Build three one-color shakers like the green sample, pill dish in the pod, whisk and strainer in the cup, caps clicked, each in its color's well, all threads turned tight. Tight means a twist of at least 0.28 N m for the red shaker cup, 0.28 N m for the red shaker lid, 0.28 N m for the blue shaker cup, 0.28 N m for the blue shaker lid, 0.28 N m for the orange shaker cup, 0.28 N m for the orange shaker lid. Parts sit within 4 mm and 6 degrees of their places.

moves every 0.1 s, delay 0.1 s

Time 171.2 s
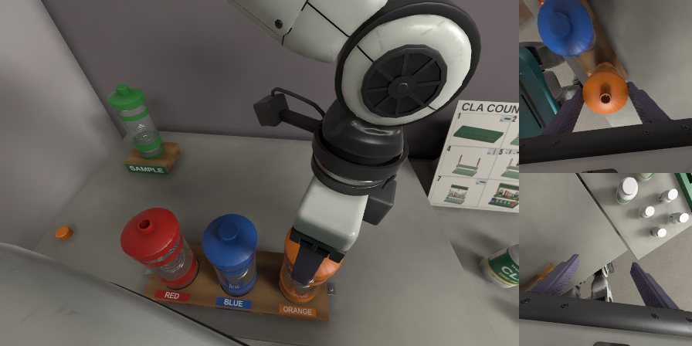C547 R599557276500600501564501423100e631517214 L520576287500600500547500588082e454475302 E521548

L500507501500526500500
L500508501500540500500
L500508501500551500500e500519517
L500508501500557500500e500520517
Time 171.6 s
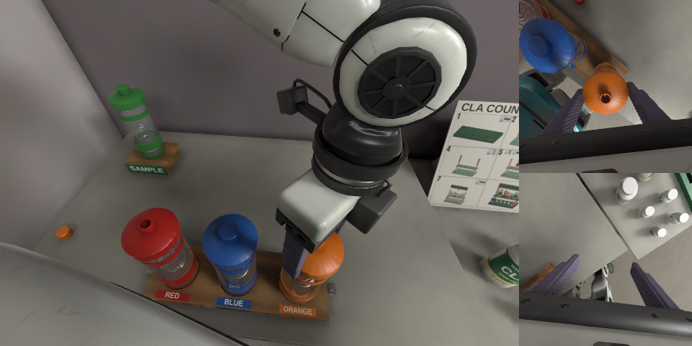C547 R599557276500600501564501423100e631517214 L520576287500600500587499550082e453481308 E521548

L500508500500558500500e501522517
L500508500500558501500e502522516
L500508500500558501500e502522514
L500508500500557501500e502521513
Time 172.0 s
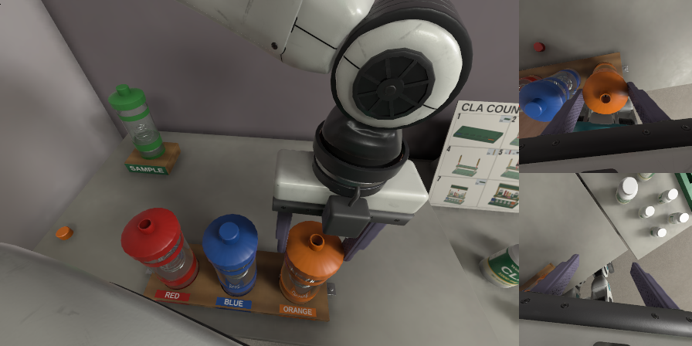C547 R599557276500600501564501423100e631517214 L520576287500600500597500477082e453487313 E521548

L500507500500557501500e502521513
L500507500500558500500e503520511
L500507500500558500500e503519509
L500507499500558501500e503519509
